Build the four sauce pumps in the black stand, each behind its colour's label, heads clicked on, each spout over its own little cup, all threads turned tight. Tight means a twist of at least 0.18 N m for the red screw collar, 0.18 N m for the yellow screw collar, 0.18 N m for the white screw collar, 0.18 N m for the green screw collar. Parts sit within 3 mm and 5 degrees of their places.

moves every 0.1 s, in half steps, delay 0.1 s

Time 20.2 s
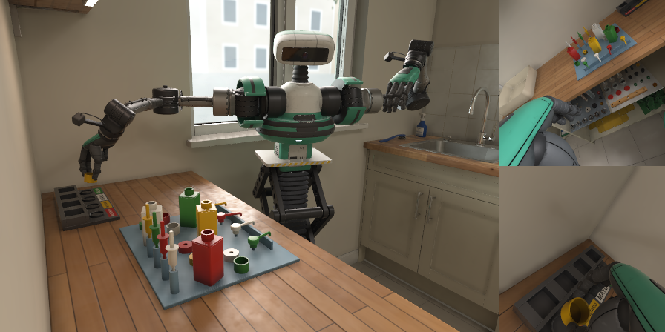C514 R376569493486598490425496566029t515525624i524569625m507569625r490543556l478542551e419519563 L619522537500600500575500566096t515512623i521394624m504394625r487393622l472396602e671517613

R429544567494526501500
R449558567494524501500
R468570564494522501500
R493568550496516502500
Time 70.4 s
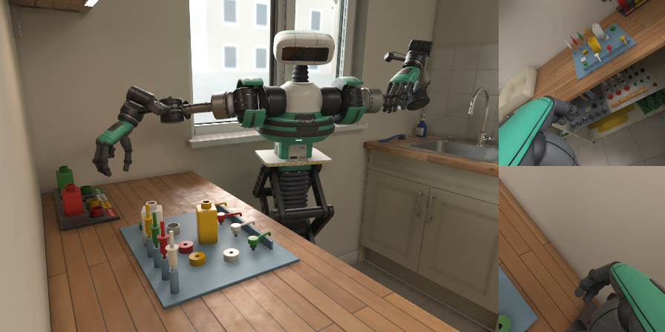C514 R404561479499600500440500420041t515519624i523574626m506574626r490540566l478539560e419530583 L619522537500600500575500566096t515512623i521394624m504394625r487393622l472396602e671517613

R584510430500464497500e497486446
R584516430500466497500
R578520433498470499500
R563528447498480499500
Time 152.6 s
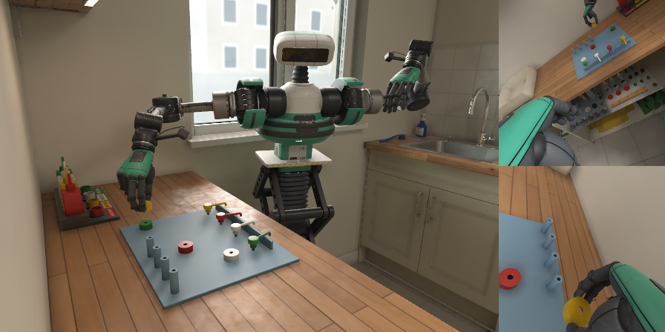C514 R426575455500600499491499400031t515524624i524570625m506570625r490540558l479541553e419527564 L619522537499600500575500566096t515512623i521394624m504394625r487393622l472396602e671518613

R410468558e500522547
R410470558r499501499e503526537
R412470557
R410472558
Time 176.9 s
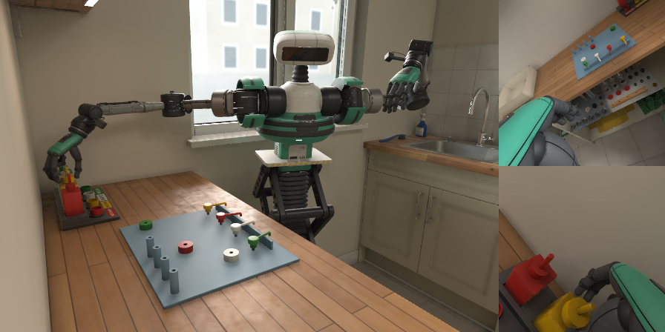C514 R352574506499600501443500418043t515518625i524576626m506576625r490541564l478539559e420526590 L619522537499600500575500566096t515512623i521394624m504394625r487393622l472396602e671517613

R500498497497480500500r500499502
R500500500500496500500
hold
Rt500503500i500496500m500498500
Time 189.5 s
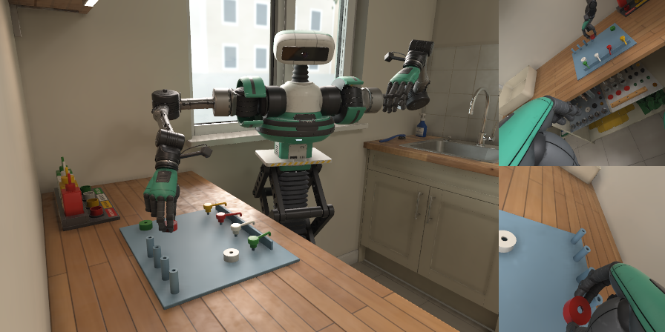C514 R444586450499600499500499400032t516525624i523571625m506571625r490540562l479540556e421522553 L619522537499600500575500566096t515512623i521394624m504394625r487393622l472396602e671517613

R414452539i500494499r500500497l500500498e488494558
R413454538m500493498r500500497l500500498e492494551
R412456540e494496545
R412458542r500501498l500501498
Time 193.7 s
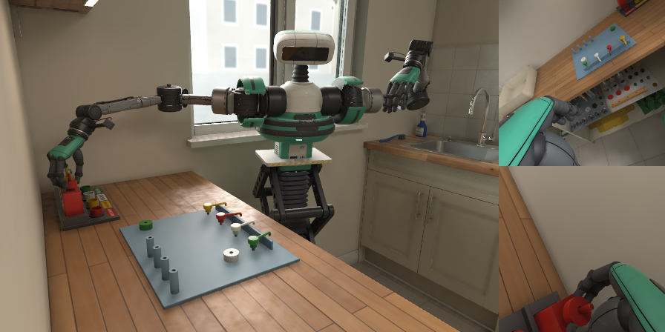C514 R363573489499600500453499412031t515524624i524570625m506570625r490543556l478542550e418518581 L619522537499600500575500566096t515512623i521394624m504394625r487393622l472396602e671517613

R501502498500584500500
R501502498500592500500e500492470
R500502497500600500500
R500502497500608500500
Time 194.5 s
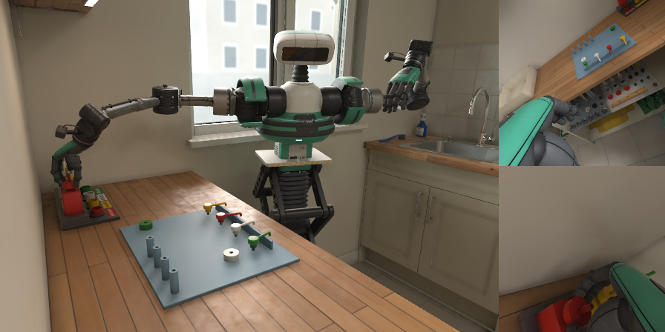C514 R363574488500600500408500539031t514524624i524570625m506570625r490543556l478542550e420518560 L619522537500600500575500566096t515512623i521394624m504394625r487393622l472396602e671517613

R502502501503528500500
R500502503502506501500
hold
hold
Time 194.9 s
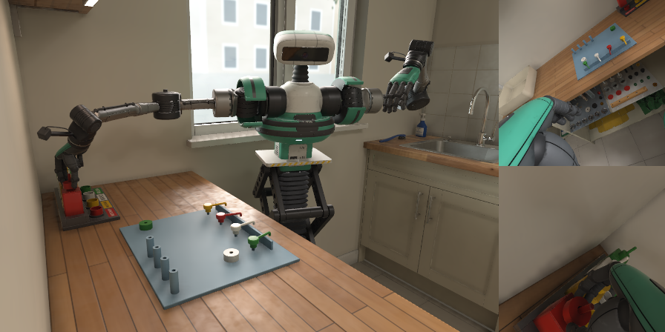C514 R363574488500600501418499558031t516524624i523570625m506570625r490543556l478542550e423522550 L619522537500600500575500566096t515512623i521394624m504394625r487393622l472396602e671517613

Rt501509499i500496500m500495499
R500500500500498500500t500503500i500499500m500498500
R500500500500500500500t500499500i500501500m500501500
R498502499500496500500t500499500m500501500
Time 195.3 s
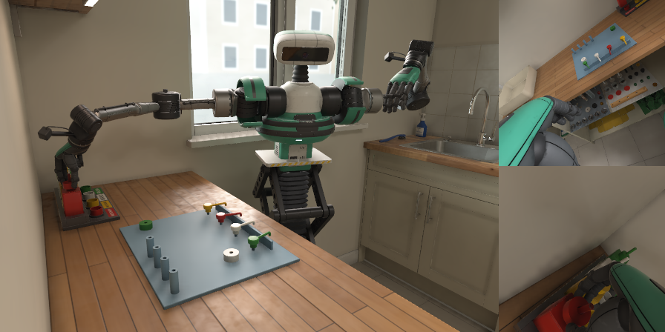C514 R363574488500600501418499557032t516523624i523571625m506571625r490543556l478542550e422522550 L619522536499600500575500566096t515512623i521394624m504394625r487393622l472396602e671517613

R498500499498460499500t500498500i500502500m500502500
R497496500498418499500t500498500i500502500m500502500
R499496504498398499500t500497500i500502500m500503500e481460610
R502496504498394499500
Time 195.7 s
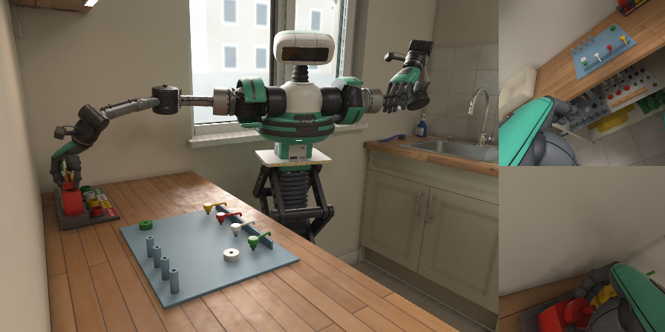C514 R363574488500600501402499521037t516521624i523573625m506573625r490543556l478542550e420518559 L619522536500600500575500566096t515512623i521394624m504394625r487393622l472396602e671517613

R500498503498394499500
R500500500498396499500i500501500r500498504l500498503
R500500500498402499500t500499500r500499503l500499503
R500498500497410500500t499499500i500502500m500501500r500498507l501498505e499516532
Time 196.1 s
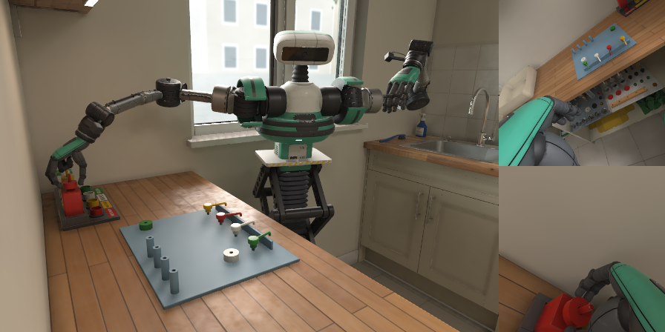C514 R363574488500600501415501447040t516519624i523574625m506575625r490542558l478541552e419512577 L619522537499600500575500566096t515512623i521394624m504394625r487393622l472396602e671517613

R497496500497416500500l500499503
R497498500498418499500r500500504l501498503
R499500502500418500500r500500502l501499503
R500500500500416500500r500500502
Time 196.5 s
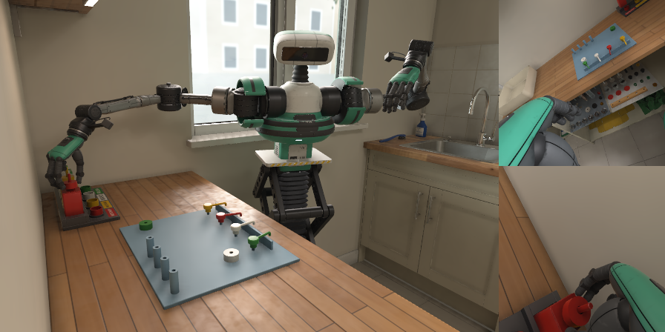C514 R363574489500600500463501407042t515518624i523576625m506576625r490541564l479539556e418517580 L619522537499600500575501566096t515512623i521394624m504394625r487393622l472396602e671517613

R500502500500412500500
R501498498498432499500i501500500r500500501l500500501
R501496498497468500500l500500501
Rl500500501
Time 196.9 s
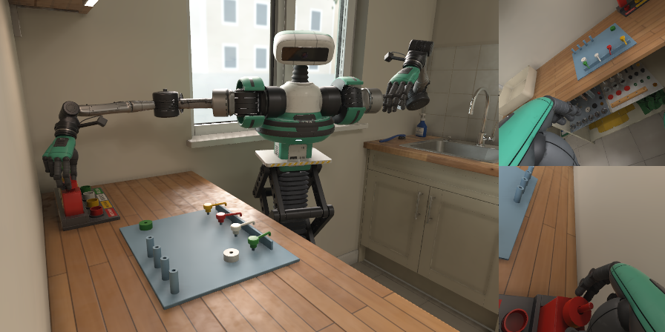C514 R363573488500600499516499401042t515518624i524576625m506576625r490541565l479539559e418522567 L619522536500600500575500566096t515512623i521394624m504394625r487393622l472396602e671517613

hold
hold
hold
Rt500503500i500497500m500497500
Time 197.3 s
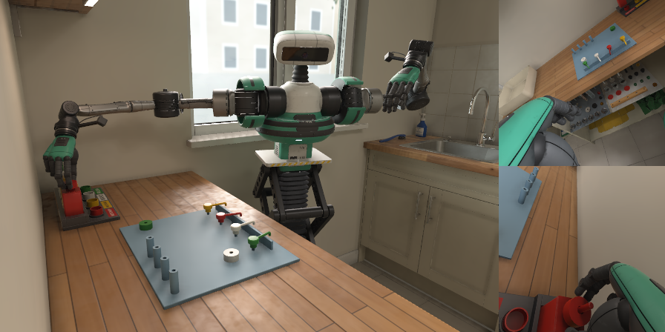C514 R363573489500600499517499401042t515518624i524576625m506576625r490541566l479539559e419522566 L619522537500600500575500566096t515512623i521394624m504394625r487393622l472396602e671517613

R501500498500498500500t500509500i500491500m500491500
R500500500500500500500t500502500i500499500m500499500
R500500500500506500500t500506499i499498499m500498499r500500499l500501499
R499500502502518501500t501511498i499496499m500497499r500500497l501500498
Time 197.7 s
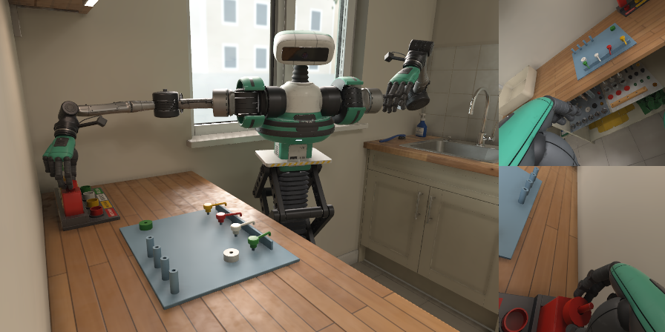C514 R363573488500600499516499401035t515522624i524572625m506572625r490541566l479539559e419522566 L619522536500600500575500566096t515512623i521394624m504394625r487393622l472396602e671517613

R500500500502532501500t501512497i499494499m500495498l501500497
R499500502500554500500t502511498m500495499r500500497l501500497
R500498500498574499500t502509498r500500497
R500498500497584500500t501508499l500500498e502470551
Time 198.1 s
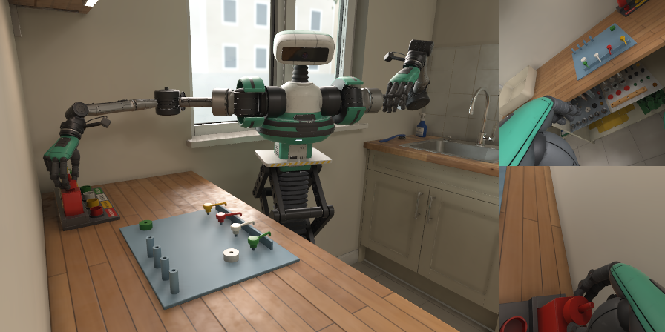C514 R363574489500600500485500401031t515525624i524571625m506571625r490541562l479539556e418521574 L619522537500600500575500566096t515512623i521394624m504394625r487393622l472396602e671517613

R501498498497584500500t501509498r500500497l500500498
R501498498498582499500t501511498i499494499m500495499l500500498
R501500498500586500500t502512497r500501497l500501498
R500500497500590500500i499493499m500494498l500501498
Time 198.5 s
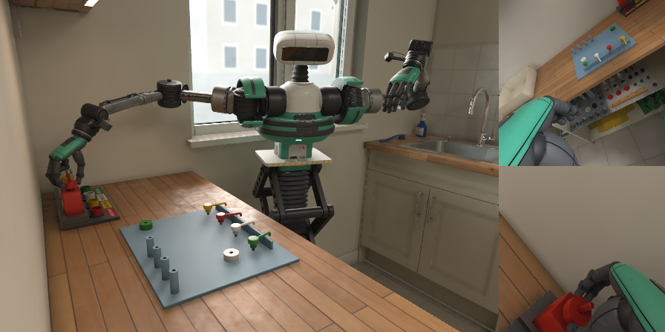C514 R363574489500600500430500429031t514525624i524571625m506571625r490541559l479539553e419514581 L619522537500600500575500566096t515512623i521394624m504394625r487393622l472396602e671517613

R500500497500594500500r500501498e499504457
R498500499500604500500l500501499
R498500499500612500500
R500500500500616500500r499501499l500501499
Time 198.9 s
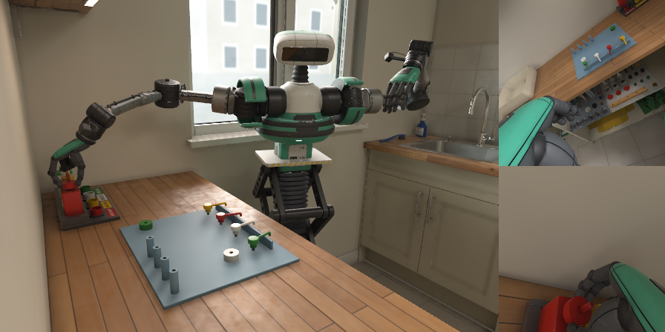C514 R363574488500600499400500494031t514524624i524571625m506570625r490542557l478541551e419513572 L619522537500600500575500566096t515512623i521394624m504394625r487393622l472396602e671517613

R502502501501610498500
R504504501503570500500
R506502502503528500500
hold
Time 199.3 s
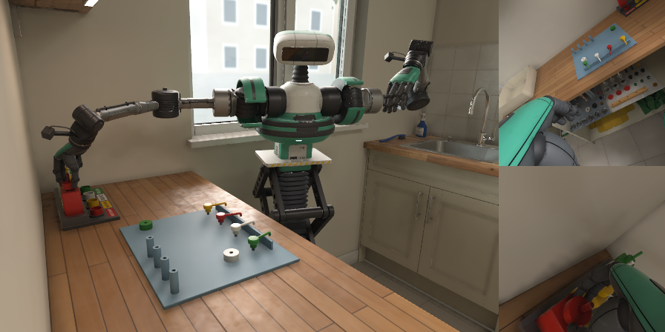C514 R363574488499600500415500553031t514524624i524571625m506570625r490542556l478541551e421521553 L619522536500600500575500566096t515512623i521394624m504394625r487393622l472396602e671517613

R500500503t503510498i500495499m500496499r500501499
Rt502508498i500496499m500497499
hold
Rt501506499i499497499
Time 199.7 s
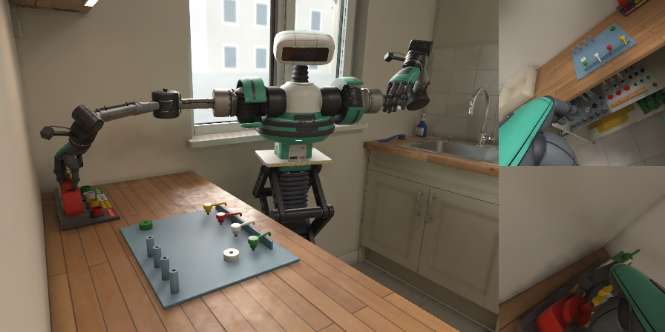C514 R363574488500600500416500554031t515524624i524571625m506570625r490543556l478541551e422521552 L619522537500600500575500566096t515512623i521394624m504394625r487393622l472396602e671517613

R500500500500498500500t500502500i500499500m500499500
Rt500499500i500501500m500501500
R500498500500502500500t500499500
R500498500500496500500t500499500i500502500m500502500
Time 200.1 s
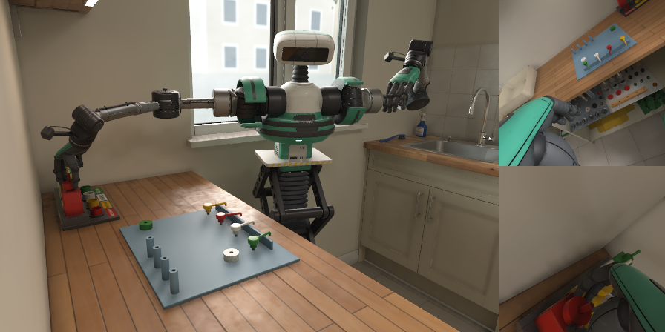C514 R363574488500600500416500554034t515522624i524572625m506571625r490543556l478541551e422521552 L619522537500600500575500566096t515512623i521394624m504394625r487393622l472396602e671517613

R498498499500460500500t500498500i500503500m500503500
R497498500500420500500t500497500i500503500m500504500
R500498503500400500500e485460598
R502496504501396498500m500501500
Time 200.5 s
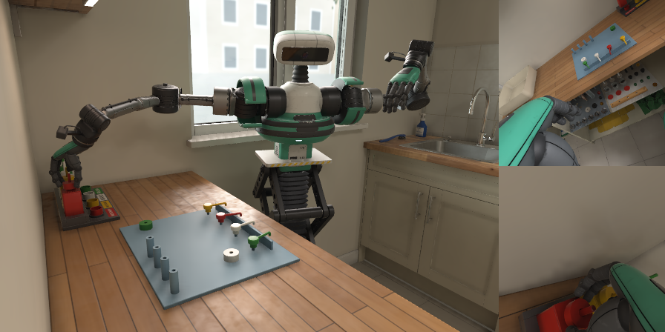C514 R363574488499600500402499518040t515520624i524575625m506575625r490543556l478541551e420517561 L619522536500600500575500566096t515512623i521394624m504394625r487393622l472396602e671517613

R502498501500396497500
R500500500498396499500t500499500r500499502l500500503
R500500500497404500500r500498506l500499503
R499498502499414502500r500499504l501498506
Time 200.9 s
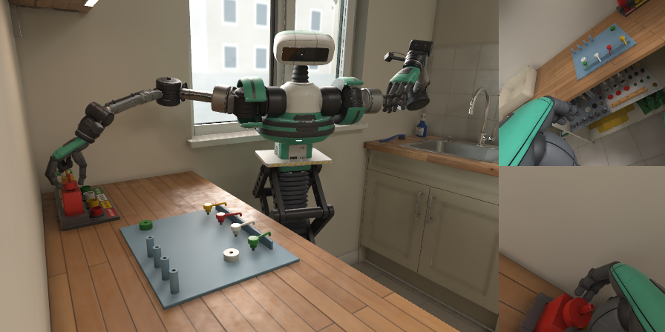C514 R363574488500600501417501444041t515519624i524575625m506575625r490542557l478541552e419511577 L619522537499600500575500566096t515512623i521394624m504394625r487393622l472396602e671517613

R498498503500418500500r500499506l500499503
R499500502498420499500m500501500r500499505l501498503
R498502499498420499500r500499505l501499503
R497502500500416500500r500500502
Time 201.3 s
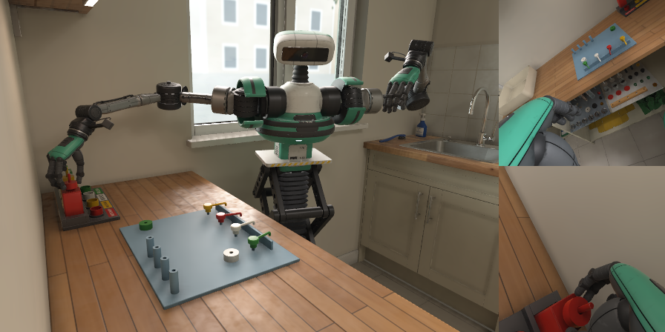C514 R363574489500600500464500407042t515519624i524575625m506576625r490540564l478539557e419516580 L619522537499600500575501566096t515512623i521394624m504394625r487393622l472396602e671517613

R500502500500412500500r500500501
R501498498498434499500l500500501
R501496498500468500500
hold
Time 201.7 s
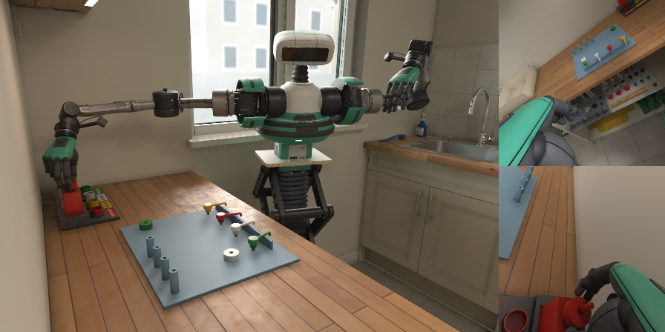C514 R363574488501600499515499401042t514519624i524575625m506576625r490540566l479539559e418522567 L619522536500600500575500566096t515512623i521394624m504394625r487393622l472396602e671517613

R500500503
hold
Rt501506500i500494500m500495500
R500500500500500500500t501510500i500490500m500489500
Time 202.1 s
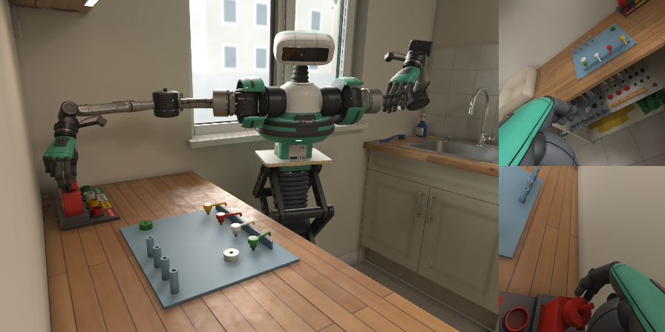C514 R363574488500600500517500401042t515519624i524575625m506576625r490540566l479539559e419522565 L619522537500600500575500566096t515512623i521394624m504394625r487393622l472396602e671517613

Rt501503500i499499500m500499500
R500498500500502500500t500507499i499498499m500499499r500500498l500501498
R500500500500512500500t501512497i499496498m500497498r500500497l501500497
R500500500500526500500l501501497
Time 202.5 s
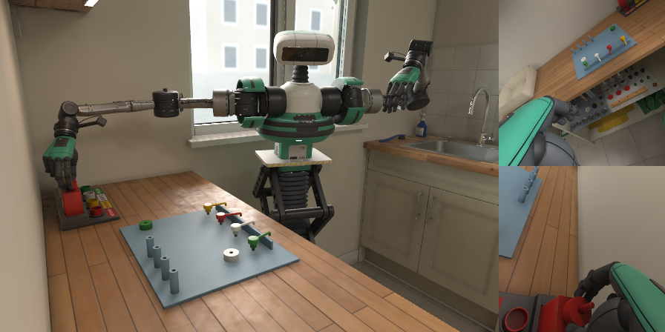C514 R363574488500600500515500401033t515524624i524571625m506572625r490540565l478539558e419522566 L619522536500600500575500566096t515512623i521394624m504394625r487393622l472396602e671517613

R500500500500546500500t501511498i499493499m500494499r500500497l501501497
R500500500499566502500r500500497
R500498500499580502500l500500498e502474558
R500498500497584500500i499494499r500500497l500500498
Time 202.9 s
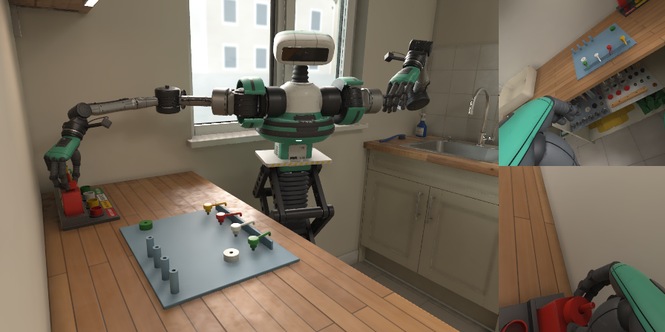C514 R363574489500600501476501403031t514525624i524570625m507571625r490540561l479540555e418519576 L619522537500600500575500566096t515512623i521394624m504394625r487393622l472396602e671517613

R500498497497582500500
R500500497498582499500r500501497l500501498
R501500498498586499500
R501500498500592500500
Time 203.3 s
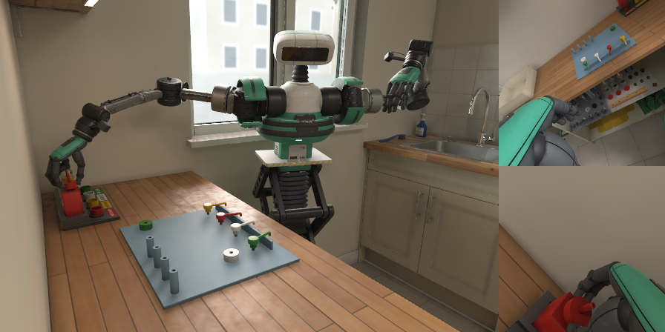C514 R363574489500600500424500435031t514525624i524570625m507571625r490541558l479540552e419512580 L619522537500600500575500566096t515512623i521394624m504394625r487393622l472396602e671517613

R500500497500600500500t503511497r500501499l500501499
R498500499500610500500
R498500499500618500500
R500502500500620500500t502511498m499495498r499501499
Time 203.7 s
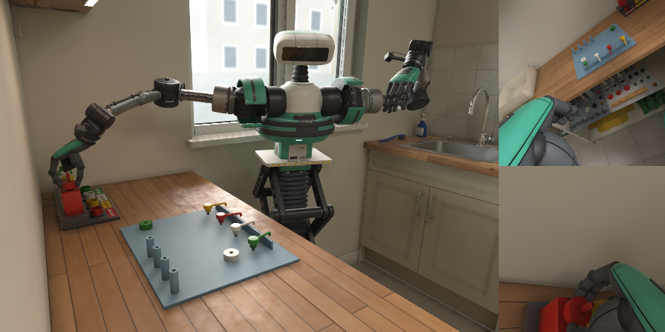C514 R363574488500600499400500505031t515525624i524570625m507571625r490542557l478542551e419512569 L619522537500600500575500566096t515512623i521394624m504394625r487393622l472396602e671517613

R503504502501598498500
R505504504503552500500
R503502502503516500500
hold
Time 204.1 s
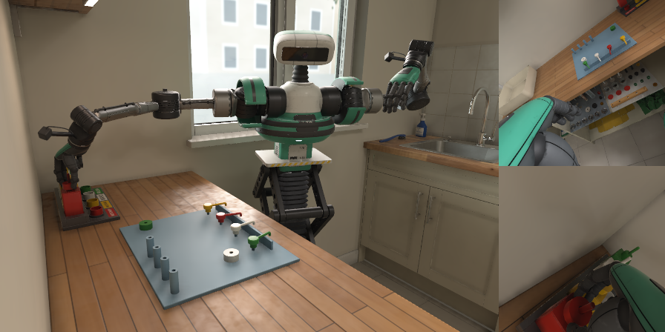C514 R363574488499600499418500557031t515525624i524570625m506571625r490542556l478542551e422521551 L619522536500600500575500566096t515512623i521394624m504394625r487393622l472396602e671517613

hold
hold
hold
Rt501506499i500497500m500497500
Rt500501500i500499500m500499500
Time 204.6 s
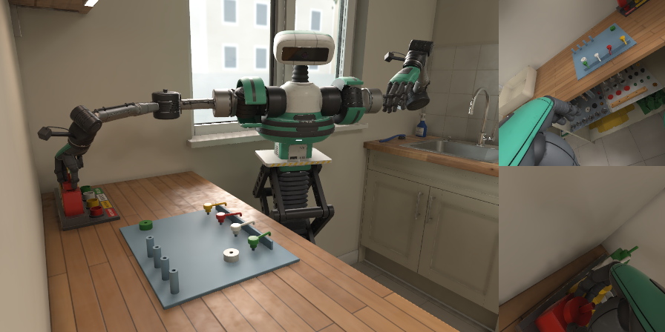C514 R363574488500600500418500558031t515525624i524570625m506571625r490542556l478542551e422522551 L619522536500600500575500566096t515512623i521394624m504394625r487393622l472396602e671517613

Rt500499500i500501500m500501500
R500500500500496500500t500499500i500502500m500502500
R498498499500460500500t500498500i500503500m500503500
R498496499500418500500t500498500i500503500m500503500e480456589
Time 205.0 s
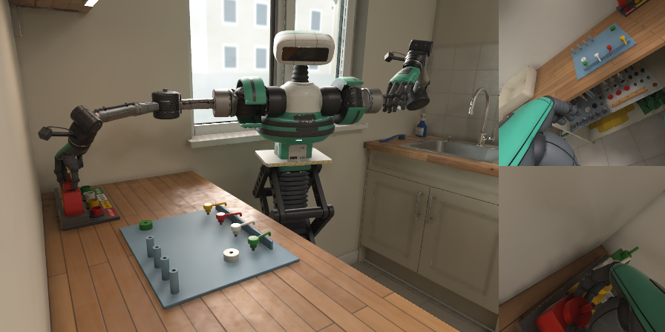C514 R363574488500600500416500554035t515523624i524572625m506573625r490542556l478542551e422522551 L619522536500600500575500566096t515512623i521394624m504394625r487393622l472396602e671517613

R500496503500398500500t500497500i500503500
R502498504500394500500m500500499
R500498503500394500500
R500498500500394497500t500499500m501500500r500499502l500499501e500488567
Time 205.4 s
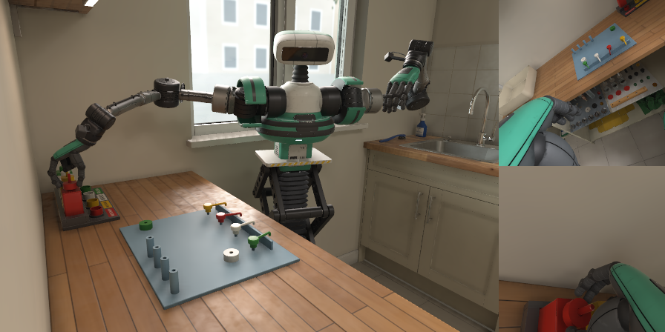C514 R363574488499600501402500482040t514520624i524575625m506574624r490542556l478542551e419512569 L619522537499600500575500566096t515512623i521394624m504394625r487393622l472396602e671517613

R500498500498404499500t500499500m500501501r500499504l500500503
R499498502497414500500m500501501l500499503
R499498502499418502500t501499500r500499506l501498506
R497498500500418500500
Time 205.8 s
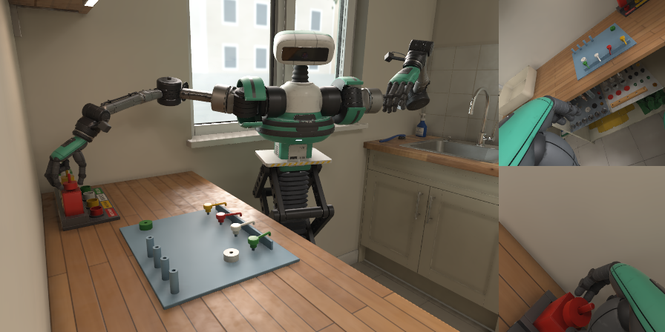C514 R363574488500600501436500424041t514519624i524575625m506575625r490541560l478541554e419511580 L619522537499600500575500566096t515512623i521394624m504394625r487393622l472396602e671517613

R498500499498418499500r500499505l500500503
R498502499498416499500m500501500r500500502l500500502
R500502500500412500500r500500502
R501498498500428500500
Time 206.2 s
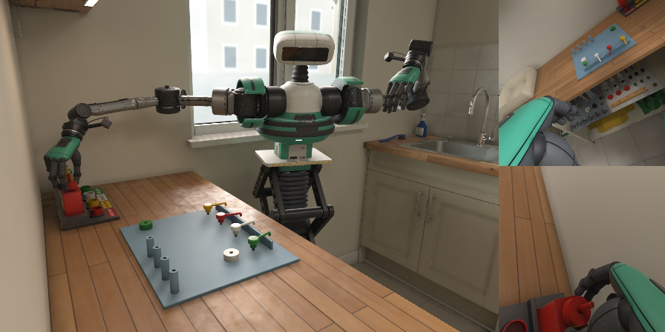C514 R363574489500600500492500400042t515518624i524575625m506576625r490540565l478539559e418519576 L619522537499600500575501566096t515512623i521394624m504394625r487393622l472396602e671517613

R501498498500464500500
hold
R500498503500500500500
hold
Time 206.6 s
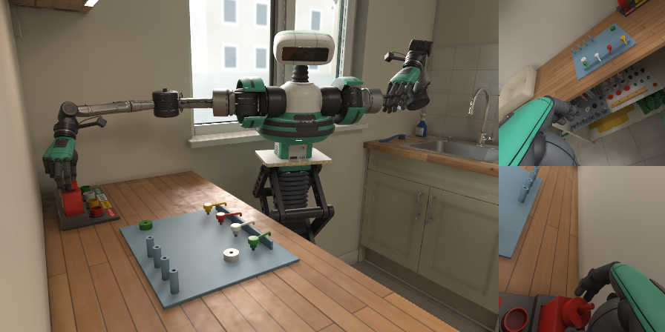C514 R363574488500600500517500401042t515518624i524575625m506576625r490540566l478539559e419522565 L619522536500600500575500566096t515512623i521394624m504394625r487393622l472396602e671517613

Rt500505500i500495500m500495500
R500500500500498500500t500510500m500489500
Rt500504500i500494500m500493500
R500500500500502500500t500499500i500494500m500498500
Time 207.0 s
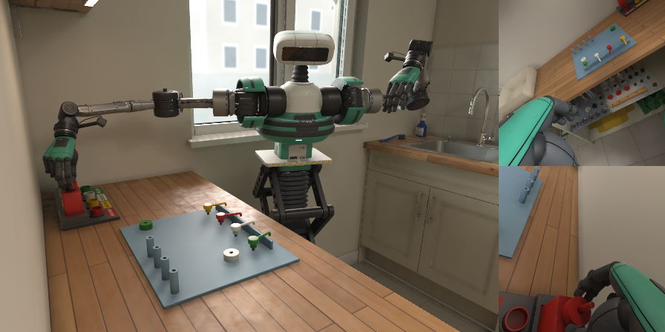C514 R363574488500600500518500402033t515523625i524571626m506570626r490540566l478539559e419522566 L619522536500600500575500566096t515512623i521394624m504394625r487393622l472396602e671517613

R500500500500512500500t500502500i500499500m500498500
R499500502500524500500t500508499i499499499m500497499r500500499
R499502502500544500500t501514497i499497499m500494498r500500497l501500497
R499500502500566500500t502515497i499494499m500493498
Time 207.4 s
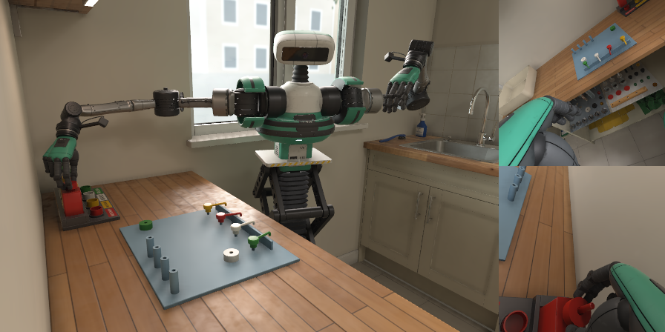C514 R363574488500600500504500400032t515523625i524570625m506570626r490540566l478539559e418521569 L619522536500600500575500566096t515512623i521394624m504394625r487393622l472396602e671517613

R500498500499578502500m500492498r500500497
R501498498499582502500r500500497l501501498e503464537
R501500498498580499500t501513497l501501498
R500500497498580499500m500492497r500500497l501501498
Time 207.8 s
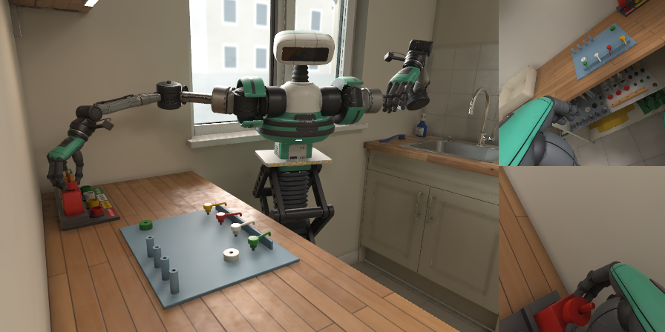C514 R363574488500600500449500414031t515524624i524569626m506570626r490540562l479540556e419515580 L619522537500600500575500566096t515512623i521394624m504394625r487393622l472396602e671517613

R500500497500584500500l500500498
R501500498500590500500r500501497l500500498
R501500498500598500500
R498500499500608500500r500501498l500501498
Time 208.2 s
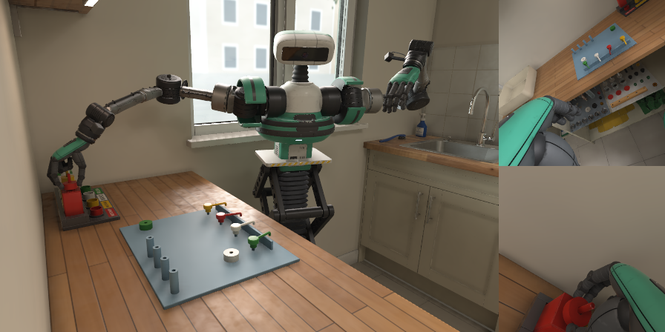C514 R363574489500600500408500461031t515524624i524569626m506570626r490541559l479540553e419509577 L619522537500600500575500566096t515512623i521394624m504394625r487393622l472396602e671517613

R498500499500616500500
R500500500500620500500r500501498
R502502501500606500500
R504504501501562498500
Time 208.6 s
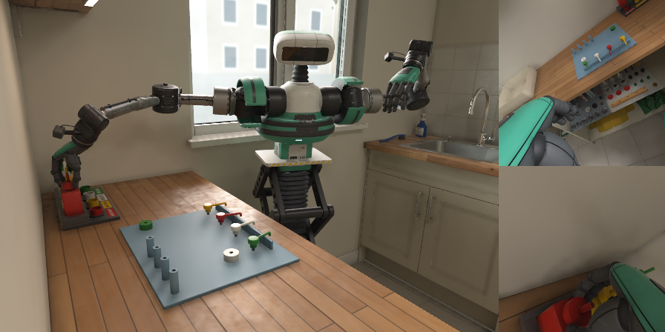C514 R362574488499600499410500543031t515523624i524569626m506570626r490542557l478541551e420517559 L619522536500600500575500566096t515512623i521394624m504394625r487393622l472396602e671517613

Rt502513497r500501499l500501500
R502500504503504500500
hold
hold
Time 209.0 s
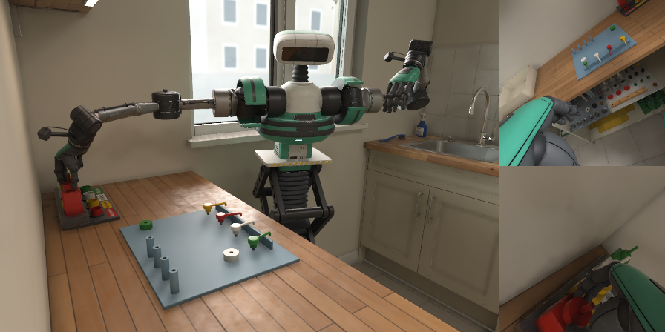C514 R363574488500600500418500558031t515523624i524569626m506570625r490543556l478542551e422522551 L619522537500600500575500566096t515512623i521394624m504394625r487393622l472396602e671517613

Rt502512498m499493498
Rt501508499i500497499m500495499
Rt500502500i500499500m500499500
Rt500499500i500501500m500501500
Rt500499500i500502500m500502500
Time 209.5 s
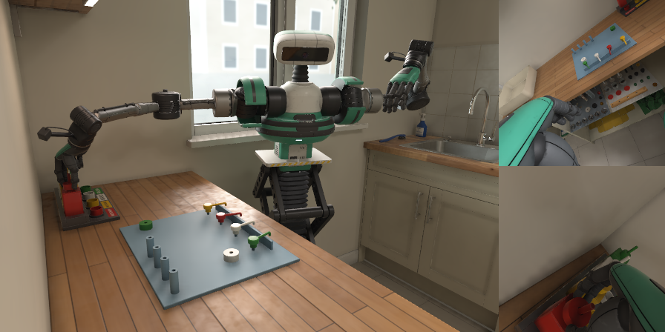C514 R363574488500600500418500558033t515522625i524570626m506570626r490543556l478542551e422522550 L619522537500600500575500566096t515512623i521394624m504394625r487393622l472396602e671517613

R500500500500490500500t500499500i500502500m500502500
R498498499500452500500t500498500i500503500m500503500
R498496499500414500500t500495500i500505500m500505500r500499502l500499501e480452589
R500496503500400500500t500497500r500497503l501498505
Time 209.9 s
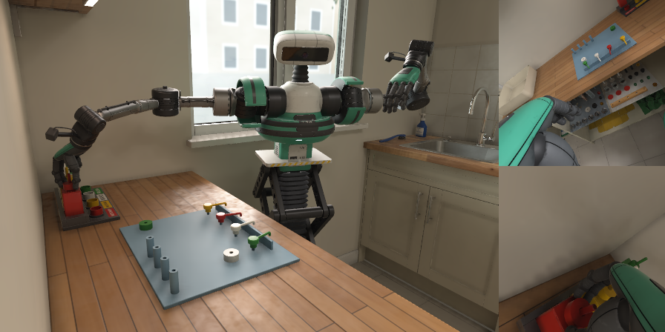C514 R363574488499600500407499537038t515520625i524573626m506573626r490543556l478542551e421519555 L619522536500600500575500566096t515512623i521394624m504394625r487393622l472396602e671517613

R502498504498398499500m500502500r500498506l500499503
R502498501500396497500r500499504l501499505
R500500500500400500500l500499504
R500500500499408502500r500500502
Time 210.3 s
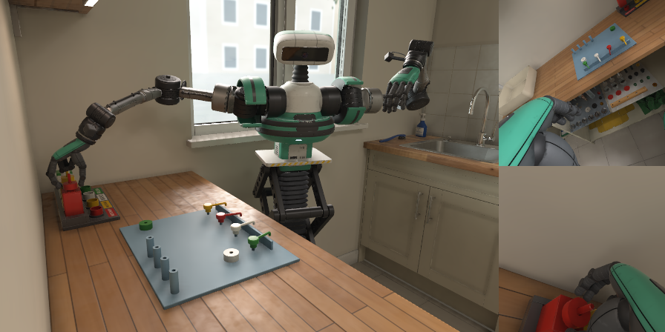C514 R363574488500600501407501463044t515518625i524576626m506576626r490540562l479540556e419510573 L619522537499600500575500566096t515512623i521394624m504394625r487393622l472396602e671517613

R499498502498414499500r500500502l500499502
R499498502498418499500r500500502
R497498500498422499500r500500502l501500501
R498500499498422499500r500500502
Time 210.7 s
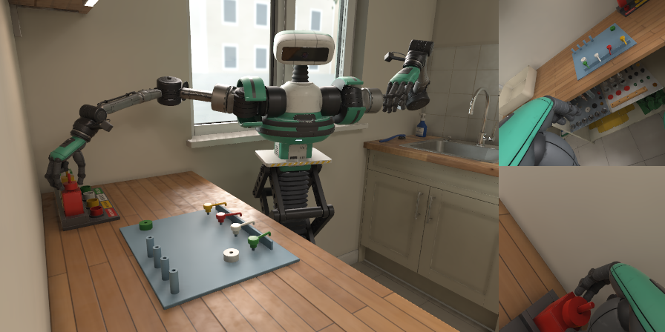C514 R363575489500600501447501415044t515518625i524576626m506576626r490540564l478539559e419511580 L619522537499600500575500566096t515512623i521394624m504394625r487393622l472396602e671517613

R500502500500416500500
R501502498500414500500r500500501
R501498498497440500500
hold
